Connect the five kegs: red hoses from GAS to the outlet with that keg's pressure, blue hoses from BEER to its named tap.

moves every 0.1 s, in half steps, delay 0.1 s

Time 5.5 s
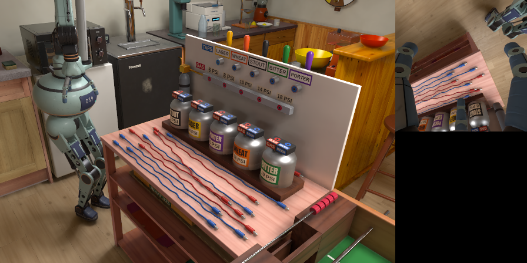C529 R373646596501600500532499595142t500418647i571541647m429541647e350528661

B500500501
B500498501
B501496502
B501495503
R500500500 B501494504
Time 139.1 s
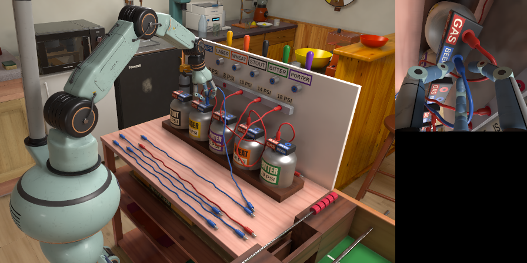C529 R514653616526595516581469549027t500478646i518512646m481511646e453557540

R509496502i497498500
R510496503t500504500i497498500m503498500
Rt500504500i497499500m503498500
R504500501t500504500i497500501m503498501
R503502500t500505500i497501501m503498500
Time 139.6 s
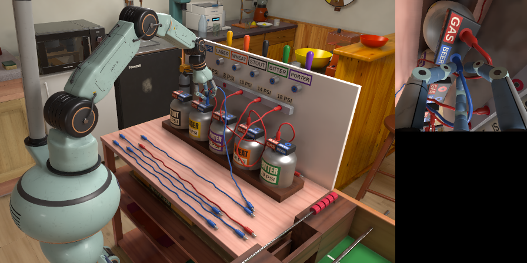C529 R515653616526595516581469549017t500483647i514505645m485508646e453558540

R503502500500502500500t500499500i496501501m504498500
R503504500i496500501m505498500
R503506497i496500500m504498500
R501510498i495499500m504498500
R501514498i500502500
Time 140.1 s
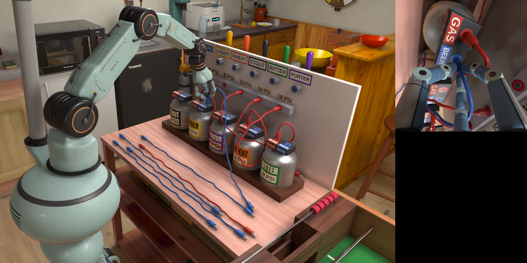C529 R515654616526595516582469549010t500483647i510504647m490506647e453558540

R500520497t500506498i492497496m508496496
R500526497
R500528497t500506498
R500530497
R500530497
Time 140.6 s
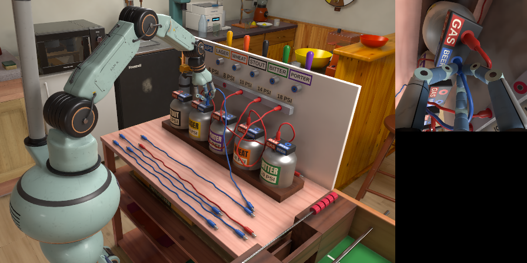C529 R515655616527595517581468548008t500486646i509506646m490507647e453558540

R500532497
hold
Rt500504498i491494496m509493495
hold
Rt500505497i489492495m511492494
R503522497t500504498i491493496m509492495
R503504497t500498500i499498499m502497498
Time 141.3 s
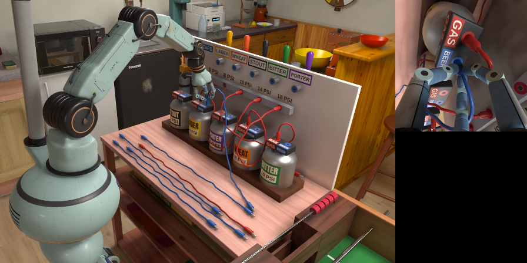C529 R514656616528594518581467548008t500487645i509507646m490508646e453558540

R501496498t500490501i509504500m492503500
R501496498t500488501i513507500m488505500
R498492496t500490501i514508501m487506501
R494484492i512507502m489506501
R486476483497500500500i509506501m492504500
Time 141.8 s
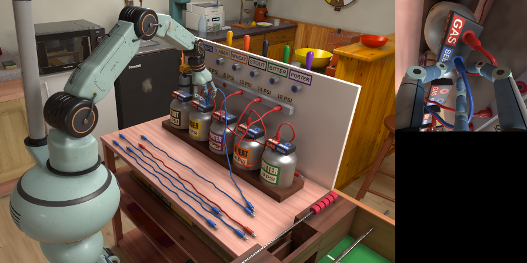C529 R514654615526595516582469549032t500475646i520510646m479512646e452557539

R479464469496498502500i507506501m495503500
R474456450493494502500m501500500
R474454429489490504500m503498500
R475458414485486506500i497498500m504498500
R479464407481482507500i495497500
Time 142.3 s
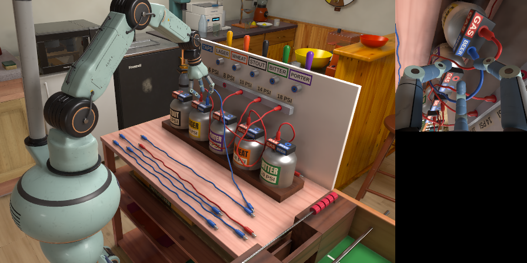C529 R508643602524596512579474555041t500474647i528516647m476514646e446544529

R483468402478480508500
R487474400476480506500
R489478400476482506500
R492482397478482508500
R492484397478480508500
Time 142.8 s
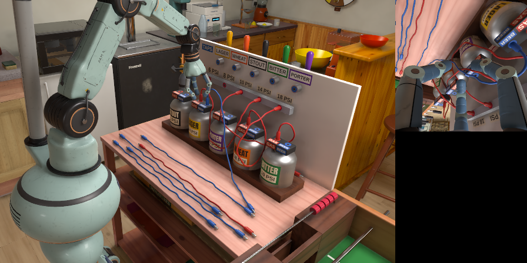C529 R504636575518598497568490572036t500474647i523513647m478513646e442534516

R495486397476480506500
R498492397476480506500
R499498398478482508500
R502506398478482508500
R505514397476480506500
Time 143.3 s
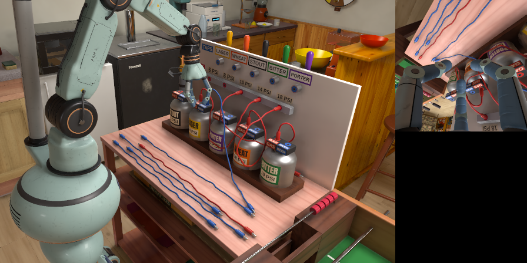C529 R503633550514598483555507583036t500474647i523513647m478513646e438530507

R511522400476480506500
R515532403478480508500
R520542407479480506500
R524552415478480505500
R527562424478482505500
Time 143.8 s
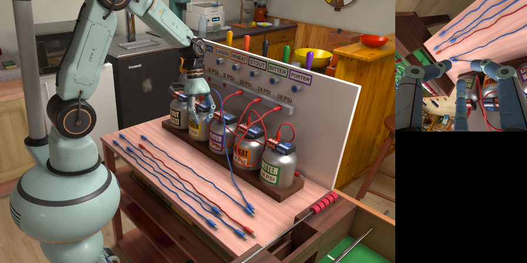C529 R507642520513593465536528589036t500474647i523513647m478513646e442530503

R532570433479482506500
R534576440479480506500
R538580448478480505500
R539584457478480505500
R544588463481480505500
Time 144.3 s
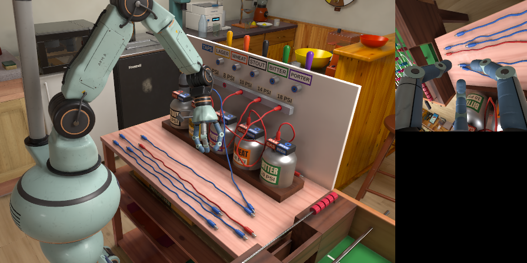C529 R515659504514586451519546587036t500474647i523513647m478513646e456538508

R550586468481480505500
R553586474481480505500
R559586482479478503500
R565584491479478503500
R568578502481480505500
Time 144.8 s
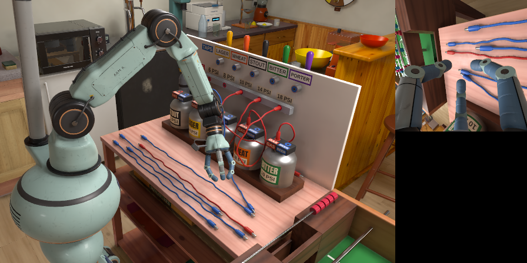C529 R528683495520577439500562578036t500474647i523513647m478513646e476559514

R574574515481480505500
R573564522481480505500
R564552527485484503500
R549536525489488501500
R535524521494492501500
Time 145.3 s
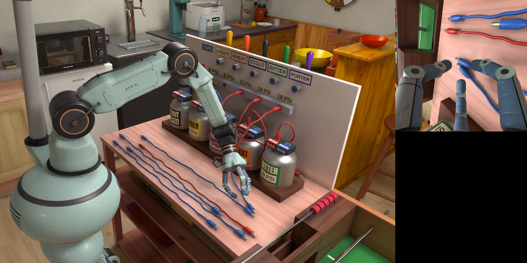C529 R548702498527566430484575564036t500474647i523513647m478513646e488588522

R524514515497496500500
hold
hold
hold
R505500488513498490500
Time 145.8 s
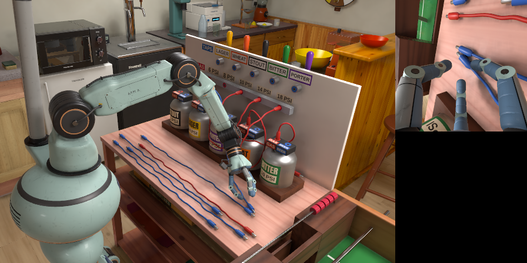C529 R552704501529564429482576562036t500474647i523513647m478513646e489592523

R510500475527496481500
R512500471532496480500
R510502472531496482500
R506510484519498487500
R499520494
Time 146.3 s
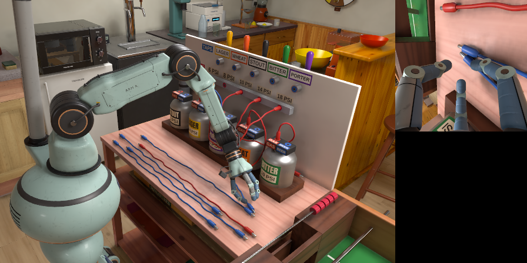C529 R555704495540573445490564576036t500474647i523513647m478513646e489582515

R497520500
R496514499
R490510497
R484510494
R480508493
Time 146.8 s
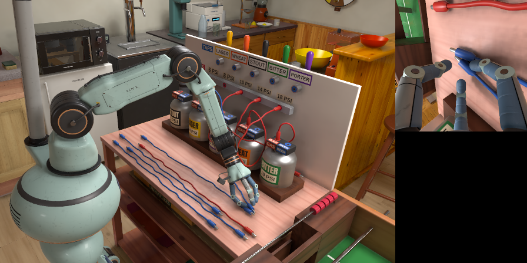C529 R553709494542573447491562578034t500474647i520512646m478513646e490584515

R480506493i503502501
R488496495
R498484499499500502500i506504502
R506482505491500511500i506504502
R510486513486500520500
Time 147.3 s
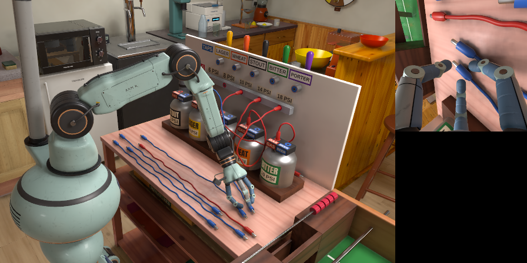C529 R550708493542573446491562578035t500474647i521512646m478513646e489582514

R512490517482502524500i500501500
R512490517482502524500i499499499
R509492518482502524500i498499499
R508492515482502522500
R505496509488500514500
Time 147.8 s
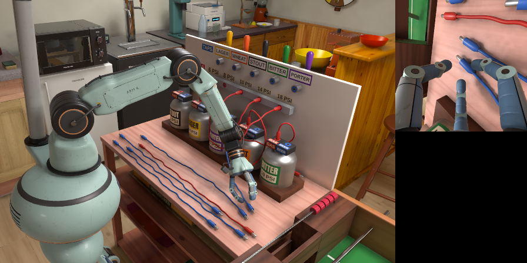C529 R553704497526571435478570568036t500474647i523513647m478513646e490588518

R502498504496500505500
hold
R500500500
R500502497498500499500t500505500i496498500m504498500
R502508486496502486500
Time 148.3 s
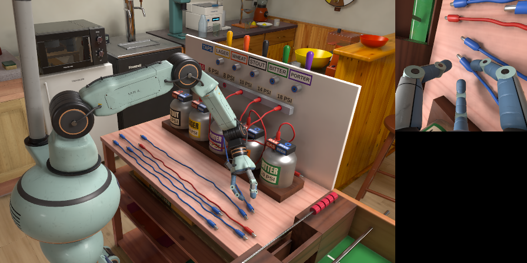C529 R553704498521570431473572564036t500474647i523513646m478513646e491591519

R502516476494502476500i496498500m504498500
R500518482496502483500t500503499i496497499m504497499
R499520494498500493500t500509496i488493494m512493494
R500522500t500503499i497498499m503498499
R502524501t500498501i502501501m497502501
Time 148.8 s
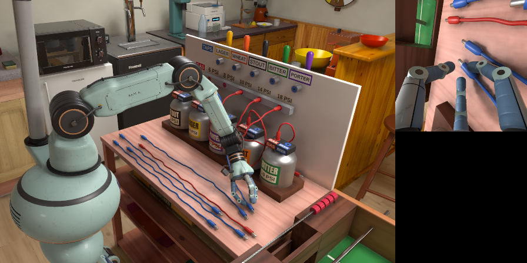C529 R553708495528564428483577562020t500481645i515509645m485509645e491595520

R500522500i506503503
R498520499m496504502
R500512500m498502502
Ri503504503
R501508498i503506503
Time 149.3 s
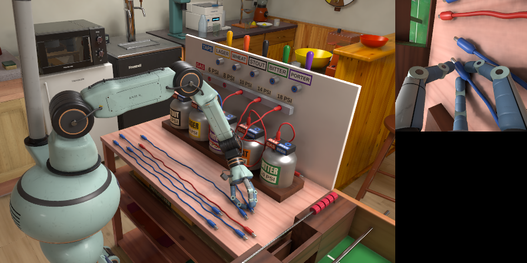C529 R553712495528564428483577562021t500480646i516506644m483508645e492599520

Ri503508503m498505502
Ri504509503
Rt500504501i498505503m503502502
Rt500504500i497503502m503501501
Rt500505500m504500501
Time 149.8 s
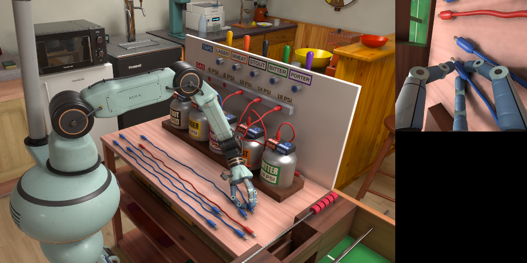C529 R553712495528564428483577562019t500481647i516505646m484506646e492599520

Rt500502499i498503500m503501499
Rt500505497i493501497m509499496
Rt500510495i486497493m515495492
Rt500513493i482495490m519493489
hold
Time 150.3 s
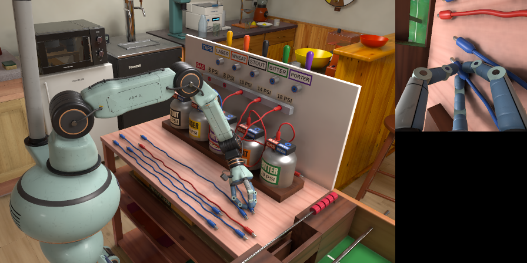C529 R553713495528564428483577562011t500487645i513503645m486504645e492599520

Rt500510495
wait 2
R500498500
R498492499
R491486492
R483478486500498500500t500508496
R471468479500494500500
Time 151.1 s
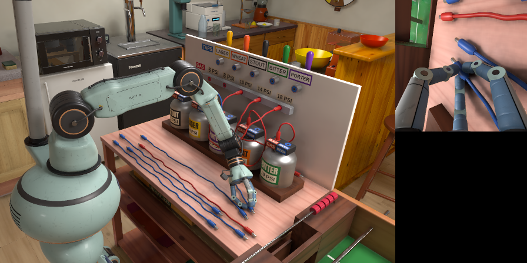C529 R552711494528564429483577562010t500488644i513503644m487505645e491595519

R460458477500490500500
R447440476500482500500
R437426479499476502500
R432416485499474502500i482495491m519493490
R434414497498474499500
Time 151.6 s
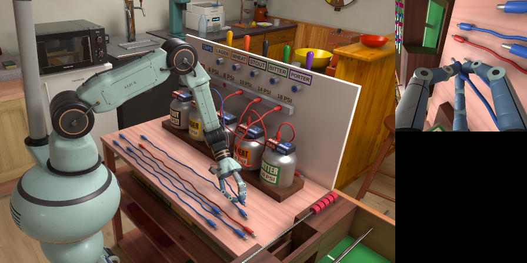C529 R541697488538564433475577559010t500488644i513503644m487505645e486576517

R437412510498472499500
R438410518497472500500i482495490m519493489
R441412527497474500500
R446412533497474500500
R450414542497474500500
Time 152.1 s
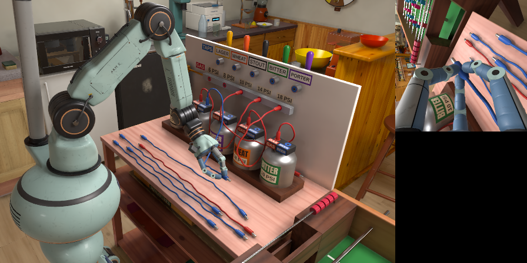C529 R524672492555563445461577549010t500488644i513503645m487505645e466549514

R453414547497472500500
R456418552497472500500
R457420558500474500500i481496490
R460424563500474500500
R468432564499474502500
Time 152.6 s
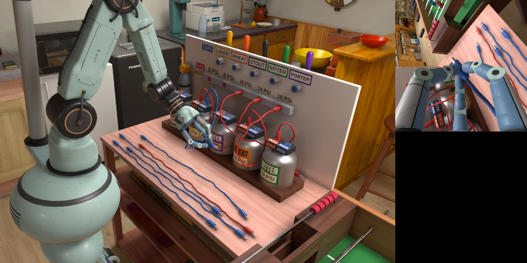C529 R512649506568562461450578536010t500488644i513503645m487505646e441531507

R481460541499484502500t500507497
R496486515
hold
Rt500507496
Rm520493488
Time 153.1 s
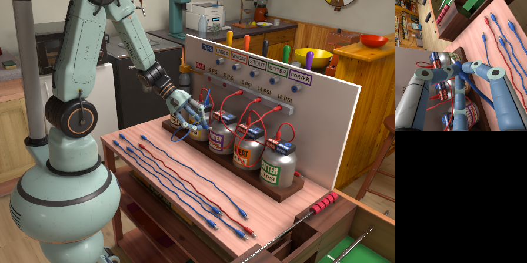C529 R507639515572562469445578529010t500488645i513503645m487505646e430526501

R499500502
R492484522500492500500i481496489
R480458556498480499500
R473444579498474499500
R475444589500472500500
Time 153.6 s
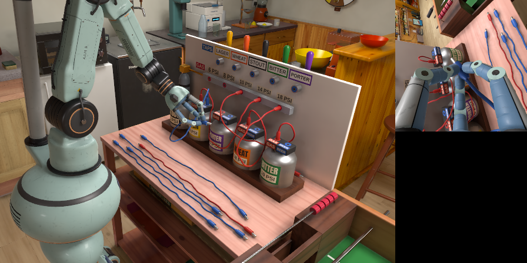C529 R504634523575562476443579523010t500488644i513503645m487505645e424524497

R482452594500472500500
R486460598500472500500t500506497
R491466602500472500500
R494470604498472499500
R498476602498472499500m520494488
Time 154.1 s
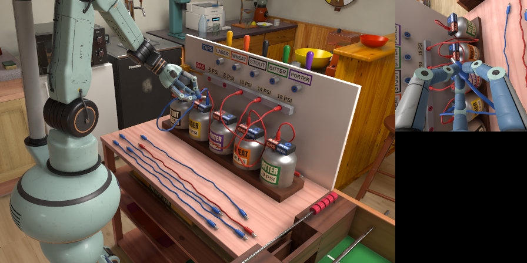C529 R500622551579561496439579507010t500488644i513503645m487505645e421523498

R500482607500470500500
R503484606500470500500
R505486606500472500500i480496489
R505486606500472500500
R508486606500470500500
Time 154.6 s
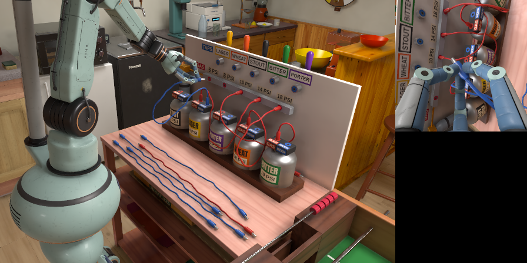C529 R500617581577561516440579490010t500488644i513503645m487505645e424526507

R511488605500470500500
R513490607501470498500
R518494606501470498500i480497489
R524496606498470499500
R532502602498472499500
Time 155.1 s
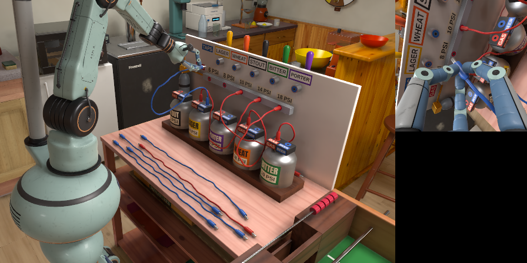C529 R503614610571561536445579473010t500488644i513503645m487505645e430532520

R542510600500472500500
R545516587500474500500
R543520567501480498500
R537520546503488500500
R528518529
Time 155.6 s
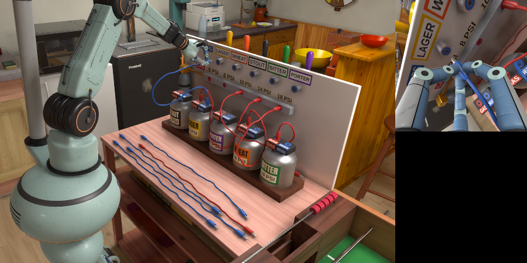C529 R512617633562561549452579462010t500488644i513504645m487505645e438541531

R518512515500498500500
hold
R503502500
R501502498501500498500t500505498
hold
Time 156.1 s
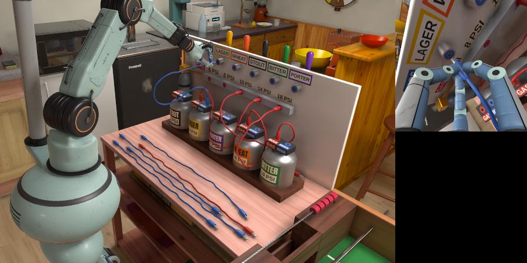C529 R516620637561561551453579461010t500488644i513504645m487505645e441545535

Rm521494488
hold
hold
hold
R502500504i480497489
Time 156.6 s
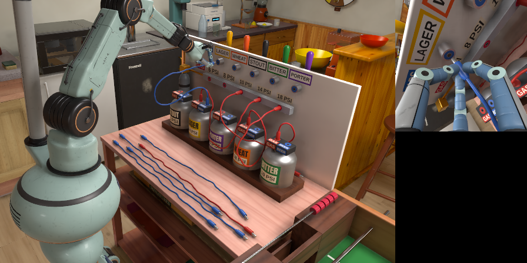C529 R516620637561561551453579461010t500488645i513504645m487505645e441545535

R505500507501498498500
R506502508
R508502506501498498500
R506500505
hold
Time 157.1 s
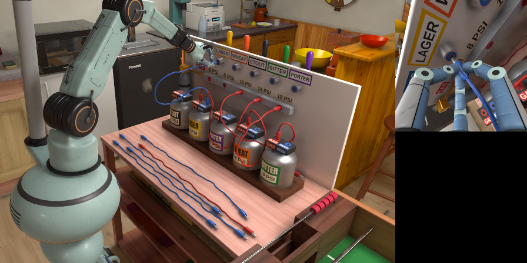C529 R518620639561560552455580461010t500488645i513504645m487505645e442547535

R505500504
R509500508
R512500510
R512500510
R514498512
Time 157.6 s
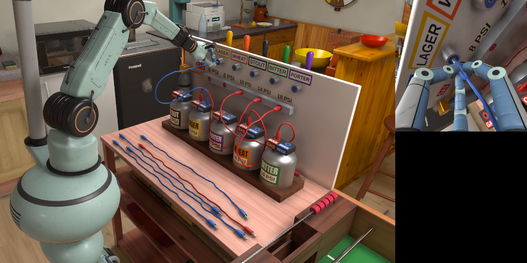C529 R520620641561560552455580461010t500489645i513504645m487506645e443548537

R514498512
R512500510t500503498
hold
hold
Rt500502499
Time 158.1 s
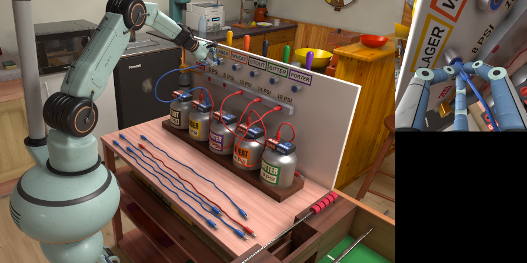C529 R521620642561560552455580461010t500490644i513505644m487507646e444550538

hold
Rt500505497i475494485m525490483
R507502504t500511494i469490478m531486476
R509504505t500512494i469489477m532485475
R512502507i468489477
R517502511t500510495m531486476
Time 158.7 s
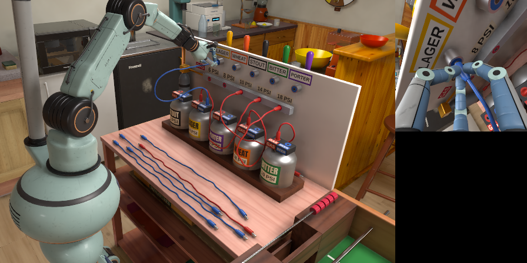C529 R521620642561560552455580461008t500492643i512505644m487506645e444550538

R520502514t500509495i469490479
R521504515t500514490i473487481m528484479
R521504515
hold
hold
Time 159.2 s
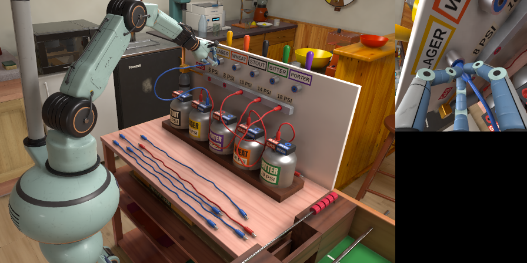C529 R523620643561560552455580461007t500494641i512506644m487508645e445552539

hold
hold
hold
hold
hold
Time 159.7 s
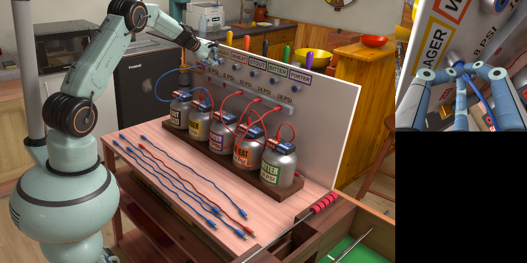C529 R523620643561560552455580461007t500494641i512506644m487508645e445552539

hold
R505498504t500510493i475487483m526485482
R498496499t500505497i488494494m513492493
R498494499t500499500i500501500m500501500
R497492497t500498500i502502500m498502500
R494488492t500495501i503502500m497502500
